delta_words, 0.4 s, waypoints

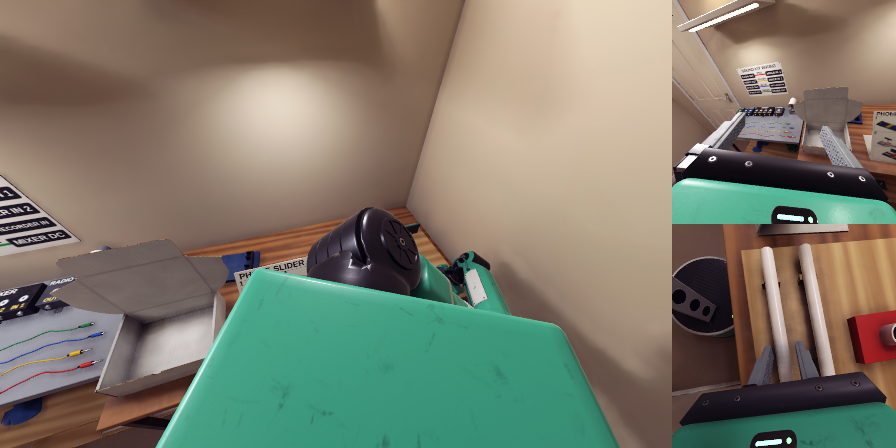R 353 799 427, -48 88 0, -29 -16 94, 33. L -462 201 -181, -57 27 78, 80 39 45, 110. Base. Head -78 45. Camera 851, 0 71 71, 100 0 0

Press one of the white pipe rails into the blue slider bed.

R right 1 down 20 tipaway 0 L right 0
